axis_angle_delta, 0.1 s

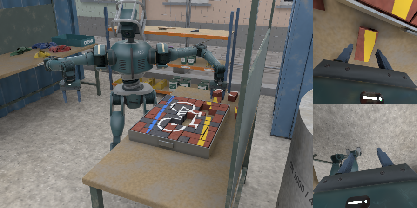R 407 -360 170, 0 0 -100, 0 -100 0, 68. L 218 583 64, 0 0 -100, -41 -91 0, 68. Base. Camera 1922 -5 811, -91 9 -41, 10 100 0

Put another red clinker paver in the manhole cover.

right position: 0.0 0.0 0.0
left position: 0.0 0.0 -0.8; rotation: -0.15 -0.88 0.45 0.1
base: 0.0 0.0 0.0
